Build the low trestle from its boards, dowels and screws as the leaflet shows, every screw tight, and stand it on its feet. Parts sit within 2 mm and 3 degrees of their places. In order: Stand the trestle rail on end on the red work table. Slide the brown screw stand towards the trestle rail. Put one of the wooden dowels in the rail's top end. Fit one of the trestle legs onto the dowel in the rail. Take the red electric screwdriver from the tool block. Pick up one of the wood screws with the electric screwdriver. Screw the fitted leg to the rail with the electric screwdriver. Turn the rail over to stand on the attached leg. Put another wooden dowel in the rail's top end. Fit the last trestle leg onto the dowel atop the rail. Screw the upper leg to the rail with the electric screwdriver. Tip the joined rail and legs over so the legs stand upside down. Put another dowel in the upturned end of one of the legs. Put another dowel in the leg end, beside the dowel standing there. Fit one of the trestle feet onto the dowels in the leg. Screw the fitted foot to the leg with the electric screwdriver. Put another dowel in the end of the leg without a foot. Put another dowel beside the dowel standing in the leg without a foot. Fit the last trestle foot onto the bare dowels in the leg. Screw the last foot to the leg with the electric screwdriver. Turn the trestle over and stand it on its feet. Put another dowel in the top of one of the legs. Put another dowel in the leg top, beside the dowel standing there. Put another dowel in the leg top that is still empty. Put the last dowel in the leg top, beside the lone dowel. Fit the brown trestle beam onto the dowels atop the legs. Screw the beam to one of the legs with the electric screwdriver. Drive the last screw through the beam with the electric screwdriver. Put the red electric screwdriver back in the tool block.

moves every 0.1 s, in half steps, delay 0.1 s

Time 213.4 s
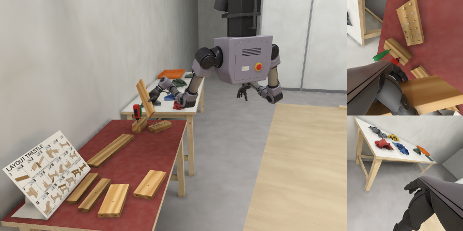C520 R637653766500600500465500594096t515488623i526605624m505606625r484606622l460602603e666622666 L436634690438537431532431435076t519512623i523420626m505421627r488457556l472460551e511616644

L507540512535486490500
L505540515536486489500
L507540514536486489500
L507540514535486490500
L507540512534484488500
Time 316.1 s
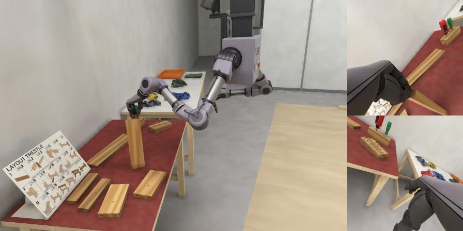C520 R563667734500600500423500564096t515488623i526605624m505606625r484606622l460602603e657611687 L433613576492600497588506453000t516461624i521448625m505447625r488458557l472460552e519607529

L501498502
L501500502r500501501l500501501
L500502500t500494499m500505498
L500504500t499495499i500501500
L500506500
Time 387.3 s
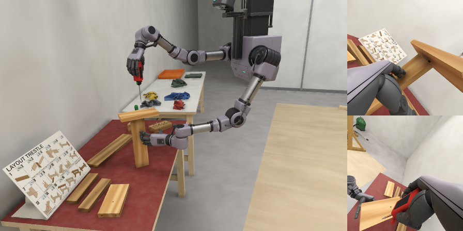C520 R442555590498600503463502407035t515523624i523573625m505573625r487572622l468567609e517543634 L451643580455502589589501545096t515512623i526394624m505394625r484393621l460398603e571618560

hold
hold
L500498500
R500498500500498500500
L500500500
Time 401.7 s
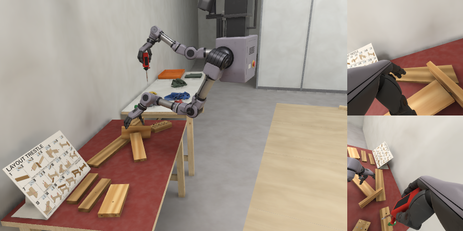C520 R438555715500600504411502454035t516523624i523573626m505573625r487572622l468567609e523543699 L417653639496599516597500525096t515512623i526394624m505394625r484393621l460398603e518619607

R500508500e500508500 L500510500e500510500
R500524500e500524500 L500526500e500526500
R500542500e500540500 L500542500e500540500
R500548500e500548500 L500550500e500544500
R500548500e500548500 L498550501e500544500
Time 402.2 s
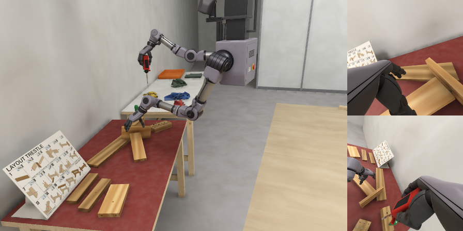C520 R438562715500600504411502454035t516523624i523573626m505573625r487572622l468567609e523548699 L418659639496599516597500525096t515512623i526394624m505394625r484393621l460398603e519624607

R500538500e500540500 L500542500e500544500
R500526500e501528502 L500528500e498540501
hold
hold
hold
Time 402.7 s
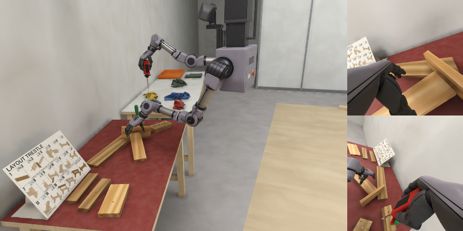C520 R438569715500600504411502454035t516523624i523573626m505573625r487572622l468567609e523557699 L418666638496599516597500525096t515512623i526394624m505394625r484393621l460398603e518634607

hold
hold
hold
hold
hold
L500518500
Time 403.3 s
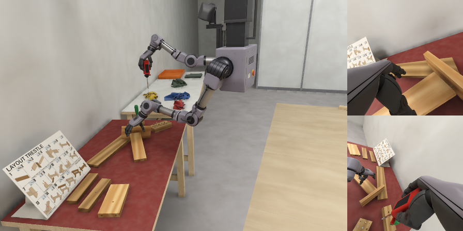C520 R438569715500600504411502454035t516523624i523573626m505573625r487572622l468567609e523557699 L418666639496599516597500525096t515512623i526394624m505394625r484393621l460398603e518633607

L503534501
L504536499
L502526499500502500500
L500512500
hold
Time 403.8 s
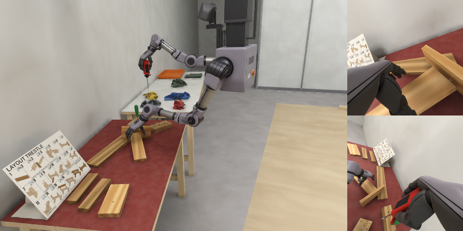C520 R438569715500600504411502454035t516523624i523573626m505573625r487572622l468567609e523557699 L418673638496599516597500524096t515512623i526394624m505394625r484393621l460398603e520634607

Rt504545479i498474492r499493498
hold
L498500501
Ri498474492r499493499
Ri498474492r499493499
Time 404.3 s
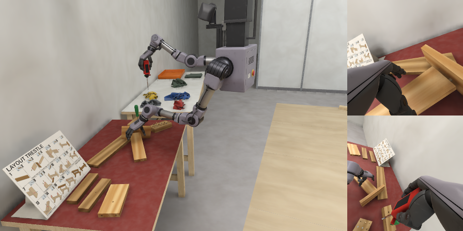C520 R438569715500600504411502454035t515523624i523573626m505573625r487572622l468567609e523557699 L418673639496599516597500524096t515512623i526394624m505394625r484393621l460398603e520634607

hold
Ri498474492r499492498
hold
hold
L499500498
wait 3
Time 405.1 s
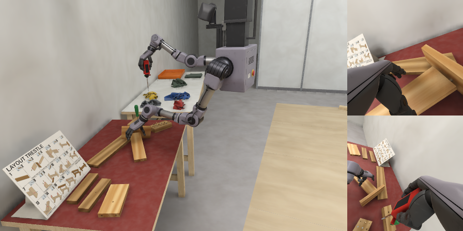C520 R438569715500600504411502454035t515523624i523573626m505573625r487572622l468567609e523557699 L418673638496599516597500524096t515512623i526394624m505394625r484393621l460398603e520634606

Ri498474492r499493498
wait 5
Rt506545479i498474492r499493498
Ri498474492r499493498
Ri498474492r499493499
Ri498474492m500484494r499494499
Ri498474492r499493499
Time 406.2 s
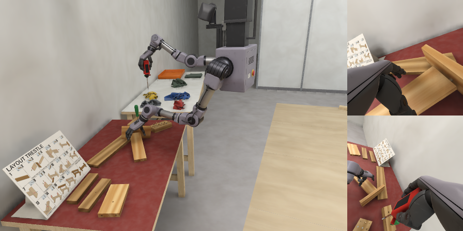C520 R438569715500600504411502454035t515523624i523573626m505573625r487572622l468567609e523557699 L418673638496599516597500524096t515512623i526394624m505394625r484393621l460398603e520634606

Ri498474492r499493498
Ri498474492r499493498
Ri498474492r499493498
Ri498474492r499493499
Ri498474492r499494499
Ri498474492r499493499
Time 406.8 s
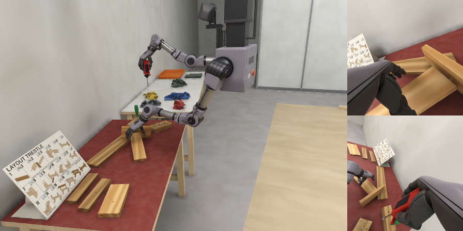C520 R438569715500600504411502454035t515523624i523573626m505573625r487572622l468567609e523557699 L418673638496599516597500524096t515512623i526394624m505394625r484393621l460398603e520634606

Ri498474492r499493498
Ri498474492r499493498
Ri498474492r499493498
Ri498474492r499493499
Ri498474492r499494499
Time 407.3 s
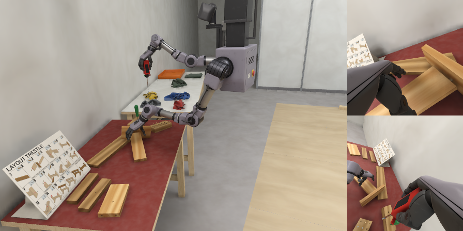C520 R438569715500600504411502454035t515523624i523573626m505573625r487572622l468567609e523557699 L418673638496599516597500524096t515512623i526394624m505394625r484393621l460398603e520634606

Ri498474492r499493499
Ri498474492r499493498
Ri498474492r499493498
Ri498474492r499493498
Ri498474492r499493498 L499506503
Ri498474492r499493499 L498516505
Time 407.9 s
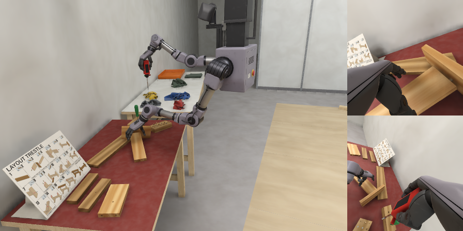C520 R438569715500600504411502454035t515523624i523573626m505573625r487572622l468567609e523557699 L418673638496599516597500524096t515512623i526394624m505394625r484393621l460398603e520634606

Ri498474492r499494499 L499532509
Ri498474492r499493499 L497546510499500498500
Ri498474492r499493498 L497550510
Ri498474492r499493498 L497544510
Ri498474492r499493498 L498534507
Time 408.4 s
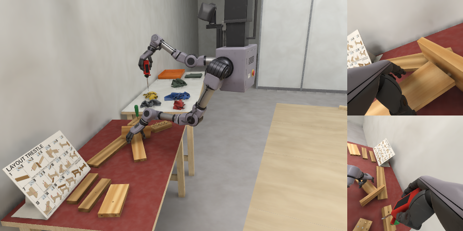C520 R438569715500600504411502454035t515523624i523573626m505573625r487572622l468567609e523557699 L417682640497599515597499524096t515512623i526394624m505394625r484393621l460398603e519633608

Ri498474492r499493498 L499524504
Ri498474492r499493499 L499512503
Ri498474492r499494499
Ri498474492r499493499 L500500500
Ri498474492r499493498 Lt500493501i500504501m500502500r500503501l500501501
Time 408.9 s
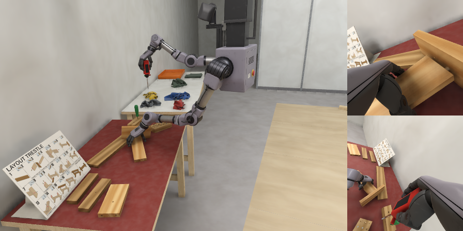C520 R438569715500600504411502454035t515523624i523573626m505573625r487572622l468567609e523557699 L417688641497599515597500524096t515512623i526394624m505394625r484393621l460398603e518633608

Ri498474492r499493498 Lt500490501i499508501m500505500r501506500l501503502
Ri498474492r499493498 Lt500491501m500505500
Ri498474492r499493498 Lt500493500i499505500m500505500r500505500l501504502
Ri498474492r499493499 Lt500493500i500505500m500505500r501506500
Ri498474492r499494499 Lt500493500i499505500m500505500r501506500
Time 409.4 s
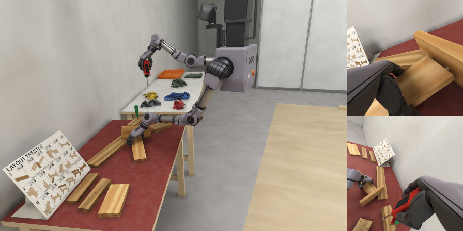C520 R438569715500600504411502454035t515523624i523573626m505573625r487572622l468567609e523557699 L417688641497599515597500524085t515501624i525403625m505399625r484400621l461401605e518633608

Ri498474492r499494499 Lt500493500i500505500m500505500r500505500l500502501
Ri498474492r499493498 Lt500498500i500500501m500505500r501506500
Ri498474492r499493498 Lm500505500r500501500l501502501
Ri498474492r499493498 Lt500488500i500506500m500502500r500502500l501504502
Ri498474492r499493499 Lt501468497i499517500m500506500r500504501l501507503
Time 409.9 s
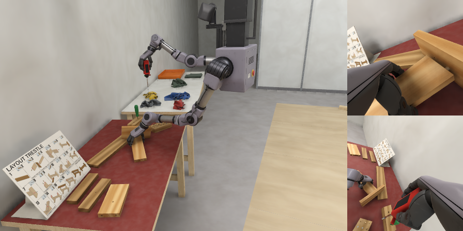C520 R438569715500600504411502454035t515523624i523573626m505573625r487572622l468567609e523557699 L417688641497599515597500524077t515498624i525406626m505406625r485406621l462405607e518633608

Ri498474492r499494499 Lt503451490i498526499m500511500r500507501l500502501
Ri498474492r499493499 Lt504446486i498528498m500514499r500508501l500503501
Ri498474492r499493498 Lt504446486i498528498m500514499r500507500l500503501
Ri498474492r499493498 Li498529498l500502501
Ri498474492r499493498 Li498529498l499500500
Ri498474492r499493498 Li498529498l499501500
Ri498474492r499493499 Li498529498l500503501
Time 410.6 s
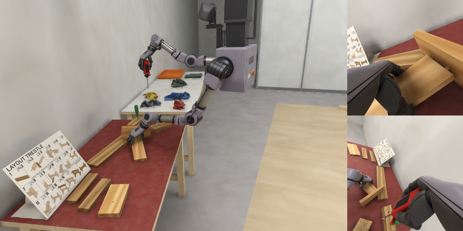C520 R438569715500600504411502454035t515523624i523573626m505573625r487572622l468567609e523557699 L418688641497599515597499524073t515495624i525407625m505407625r485406622l462405607e518633608

Ri498474492r499494499 L498498501499498504500i498529498l500504502
Ri498474492r499493499 L500496500496498508500t505446485l500505502
Ri498474492r499493498 L500494500497498510500l500504501
Ri498474492r499493498 L500494500497498510500i498529498l499503501
Ri498474492r499493498 L498494501496498508500i498529498l499501500
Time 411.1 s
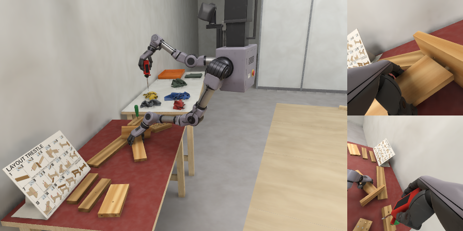C520 R438569715500600504411502454035t515523624i523573626m505573625r487572622l468567609e523557699 L418687641493599513597504525073t515495624i525407625m505407625r485407622l462406607e519634609

Ri498474492r499493498 L498494501495498508500i498529498l501509503
Ri498474492r499493499 L498494501497498510500
Ri498474492r499494499 L500494500497498510500i498529498l500508503
Ri498474492r499494499 L500494500497500510500i498529498r500508500l500507502
Ri498474492r499493498 L499496503499500509500i498529498l498500500
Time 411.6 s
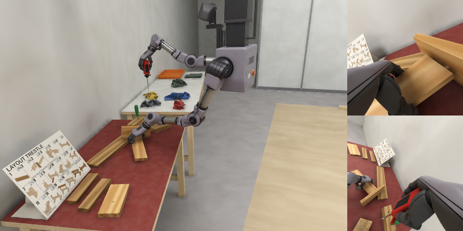C520 R438569715500600504411502454035t515523624i523573626m505573625r487572622l468567609e523557699 L418686641485598510596512526073t516495624i525407625m505407625r485407622l462407608e522634609

Ri499474492r499493498 Li498529498l499503501
Ri499474492r499493498 Li498529498l499503501
Ri499474492r499493499 Li498529498l499502501
Ri499474492r499494499 Li498529498l498501500
Ri499474492r499493498 Li498529498l498501500
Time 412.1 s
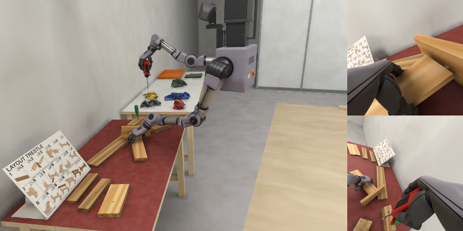C520 R438569715500600504411502454035t515523624i523573625m505573625r487572622l468567609e523557699 L417686641482598509596515526073t516495624i525407625m505407625r485407621l462406607e523635609

Ri499474492r499493498 Li498529498l499503501
Ri499474492r499493498 Lt503446485i498529498l499504501
Ri499474492r499494499 L498496501499500498500i498529498l499504501
Ri499474492r499494499 L498496501501500496500i498529498l499503501
Ri499474492r499494499 Li498529498l499504501
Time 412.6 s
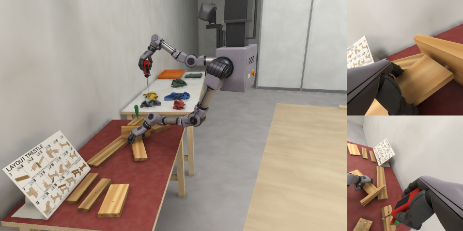C520 R438569715500600504411502454035t515523624i523573625m505573625r487572622l468567609e523557699 L417686641484598509596514525073t516495624i525407625m505407625r485407621l462407608e523635609

Ri499474492r499493498 Li498529498l499503501
Ri499474492r499493498 Li498529498l499503501
Ri499474492r499493498 Li498529498l499503501
Ri499474492r499494499 Li498529498l498503501
Ri499474492r499494499 Lt502446485i498529498l498503501
Ri499474492r499494499 Li498529498l498503501
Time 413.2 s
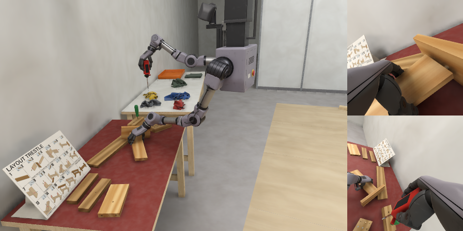C520 R438569715500600504411502454035t515523624i523573625m505573625r487572622l468567609e523557699 L417686641484598509596513525073t516495624i525407625m505407625r485407621l462407608e522635609

Ri499474492r499493498 Li498529498l498502501
Ri499474492r499493498 Li498529498l498502501
Ri499474492r499493498 Li498529498l498502500
Ri499474492r499494499 L500494500i498529498l498502500
Ri499474492r499494499 L500492500t504446485i498529498l498503501
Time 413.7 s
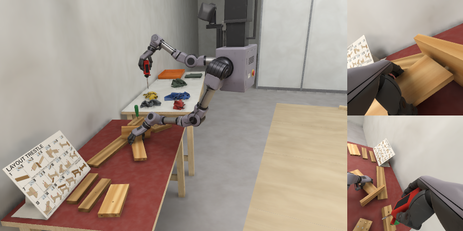C520 R438569715500600504411502454035t515523624i523573625m505573625r487572622l468567609e523557699 L417686641484598509596513526073t515495624i525407625m505407626r485407621l462406607e522635609

Ri499474492r499494499 L498486501i498528498l498503501
Ri499474492r499493498 L496482501i498528498l498503501
Ri499474492r499493498 L496478501i498528498l498503501
Ri499474492r499493499 L498474501i498529498l498503501
Ri499474492r499494499 L500470500i498528498l498503501
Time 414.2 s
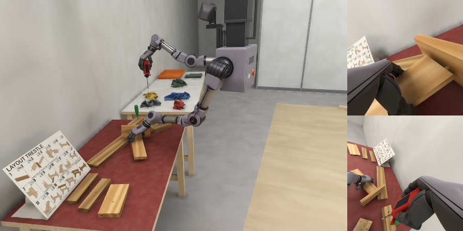C520 R438569715500600504411502454035t515523624i523573625m505573625r487572622l468567609e523557699 L417684641484598509596513525073t515495624i525407625m505407626r485407621l462406607e523635609

Ri499474492r499494499 L500468500i498528498l498503501
Ri499474492r499493498 L498470501i498528498l497502501
Ri499474492r499493498 L498472501i498528498l497502501
Ri499474492r499493498 L498476501i498529498l497502500
Ri499474492r499494499 L498480501t505446485i498529498l497502500
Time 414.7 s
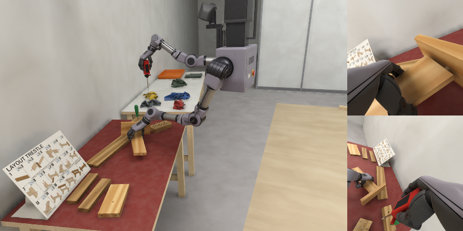C520 R438569715500600504411502454035t515523624i523573625m505573625r487572622l468567609e523557699 L418677641484598509596513525073t515495624i525407625m505407626r485407621l462406607e523635610

Ri499474492r499494499 Li498528498l497502501
Ri499474492r499494499 Li498528498r500508501l497503501
Ri499474492r499493498 Li498529498l497502501
Ri499474492r499493498 Li498529498l497501500
Ri499474492r499493498 L497496499503500501500i498529498l497501500
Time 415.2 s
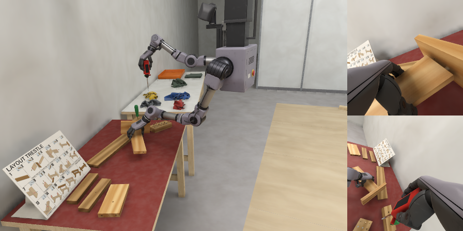C520 R438569715500600504411502454035t515523624i523573625m505573625r487572622l468567609e523557699 L418675641484598509596513525073t515495624i525407625m505407626r485407622l462405607e523635610

Ri499474492r499494499 Li498529498r500507500l497502501
Ri499474492r499494499 Li498528498l497503501
Ri499474492r499494499 Li498529498l497502500
R497496499i499474492r499493498 Li498529498r500508501l496501500
R494496489494500502500i499474492r499493498 Li498529498l497503501
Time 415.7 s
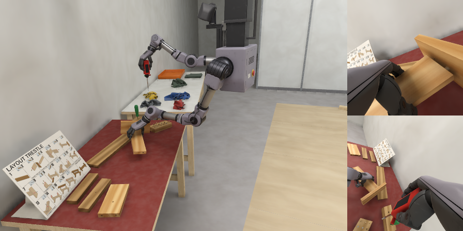C520 R438569715500600504411502454035t515523624i523573625m505573625r487572622l468567609e523557699 L418675641484598510596513525073t515495624i525407625m505407626r485407621l462406607e523635609

R487494477486502503500i499474492r499493499 Li498529498r500508501l498507503
R483484470477506506500i499475492r499494499 Li498529498l498509503
R484468472474512509500i499475492r499494499 Li498529498r500507500l496499499
R493442498476516511500i499474492r499493498 Lt505446485i498528498r500507500l496500499
R506422521480520509500t505545479i499474493r499493498 Li498529498r500507500l497507502
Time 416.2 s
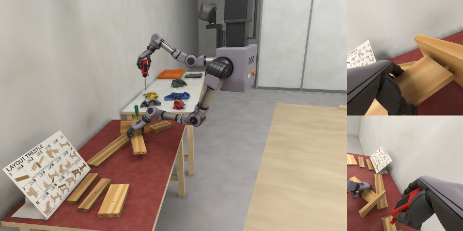C520 R435566709496599490409492458035t515523624i523573625m505573625r487572622l468567609e523557699 L417675641484598510596513526073t515495624i525407625m505407626r485407622l462406607e523635609

R514420538488518507500i499474492r499493498 Li498529498l498508503
R516436539491514503500i499474492r499494499 Li498529498r500508501l498506502
R513454531494510502500i499474492r499494499 L498496501i498529498r500508501l497506502
R510470522496506501500i499474492r499494499 Li498529498l497506502
Ri499474492r499493498 Li498529498r500507500l497505502
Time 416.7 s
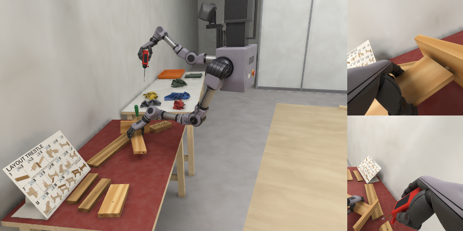C520 R438550716489597479405483473035t515523624i523573626m505573625r487572622l468567609e525552706 L417675641484598510596513525073t516495624i525407625m505407626r485407622l462407607e523635610

R501494504i499474492r499493498 Li498529498r500507500l497506502
Ri499474492r499493499 Li498529498r500507500l495499499
Ri499474492r499494499 Li499529498l496501500
Ri499474492r499494499 Li499529498l495499499 B500500501
Ri499474492r499493498 Li499529498l497508502 B498501511
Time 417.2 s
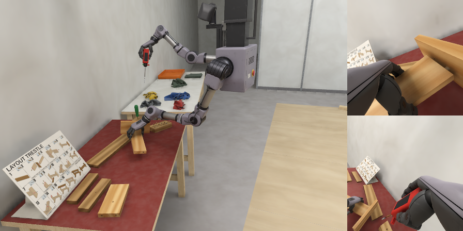C520 R438548717489597479405483474035t515523624i523573626m505573625r487572622l468567609e525551707 L417675641484598510596513526073t515495624i525407625m505407626r485407622l462405607e523635610

Ri499474492r499493498 Li499529498r500508501l497508503 B495502528
Ri499474492r499493498 Li499529498r500508501l497507502 B492503546
Ri499474492r499494499 Li499529498r500508501l497506502 B490503557
Ri499474492r499494499 Li499529498r500507500l496501500 B490504560
Ri499474492r499494499 Li499529498r500506500l496502500 B492503551
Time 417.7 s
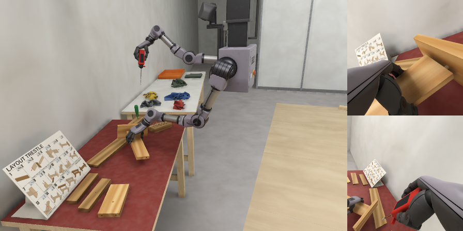C520 R431548697491597477409483463035t515523624i523573626m505573625r487572622l468567609e519551696 L419675619483598508592513536073t517496624i525407625m505407626r485408622l462408608e528635600

Ri499474492r499493498 Lt502446485i499529498r500506500l496502500 B494502536
Ri499474492r499493498 Li499529498l496502500 B497501518
Ri499474492r499493499 Li499529498l496502500 B498502514
Ri499474492r499494499 Li499528498l496502500 B496503526
Ri499474492r499494499 Li499528498l496502500 B493504544
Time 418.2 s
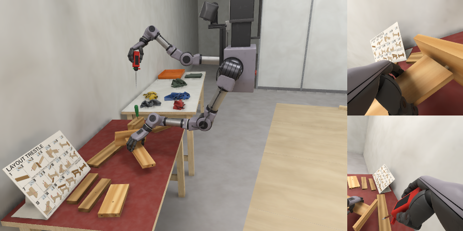C520 R426548676494597477414483452035t515523624i523573626m505573625r487572622l468567609e513551685 L424675596482598506587513547073t516496624i525407625m505407626r485407622l462407608e534635590

R501500496500500500500i499474492r499493498 Li499528498l495502500 B492506557
Ri499474492r499493498 Lt502446485i499529498l495502500 B491506560
Ri499474492r499493498 Li499529498l495502500 B492505551
Ri499474492r499494499 Li499528498l495502500 B494504537
Ri499474492r499494499 Li499528498l495502500 B498502517
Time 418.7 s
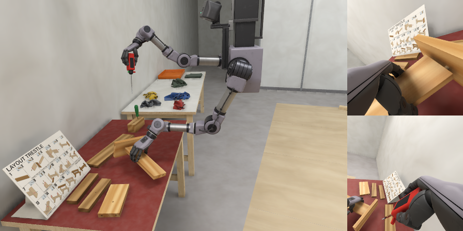C520 R423548641498597476424483437035t515523624i523573626m505573625r487572622l468567609e507551666 L434675562481598502577513562073t516495624i525407625m505407626r485407622l462407607e544635577

Ri499474492r499494499 Li499528498l495502500
Ri499474492r499493498 Li499528498l495502500
Ri499474492r499493498 Li499528498l495502500
Ri499474492r499494499 Li499528498l495502500
Ri499474492r499494499 Li499528498l495502500
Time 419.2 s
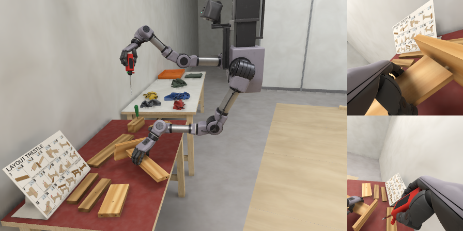C520 R422548636499597476426483435035t515523624i523573626m505573625r487572622l468567609e506551663 L437675558481598502576513564073t516495624i525407625m505407626r485407622l462407607e546635575

Ri499474492r499494499 Li499528498l495502500
Ri499474492r499493498 Li499528498l495502500
Ri499474492r499493499 Li499528498l495502500
Ri499474492r499494499 Li499528498l495502500
Ri499474492r499494499 Li499528498l495502500
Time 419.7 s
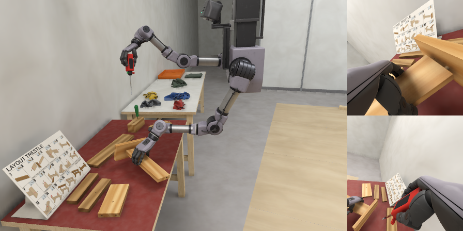C520 R422549636499597476426483435035t515523624i523573626m505573625r487572622l468567609e506551663 L437675557481598502575513564073t516495624i525407625m505407626r485407622l462407607e546635575

R500494511502502499500i499474492r499493498 L496492508504502501500i499528498l495502500
R500486530506506500500i499474492r499493498 L491484522511506502500i499528498l495502500
R499480556510510498500i499474492r499493498 L484472544519512506500i499528498l495502500
R496480578515514499500i499474492r499494499 L478464563526516508500i499528498l495502500
R497490592519516500500i499474492r499494499 L476458575531520508500i499528498l494502500
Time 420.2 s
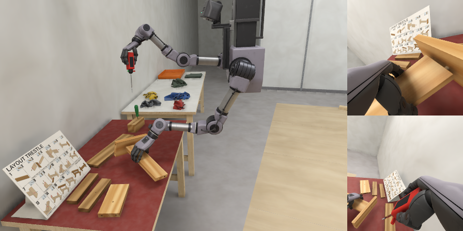C520 R422546644499598481422487438035t515523624i523573626m505573625r487572622l468567609e506549665 L435672564480597512579509561073t515495624i525407625m505407626r485407622l462406607e545634576

R497504599523516498500i499474492r499494499 L477456578532520507500i499528498l494502500
R498518590522514496500i499474492r499493498 L479452578532522507500i499528498l494502500
R498528577522512496500i499474492r499493498 L478450580535522509500i499528498l494502500
R497530556518510498500i499474492r499493499 L479450578535522509500i499528498l494502500
R498524537513508500500i499474492r499494499 L481450577535522509500i499528498l494502500
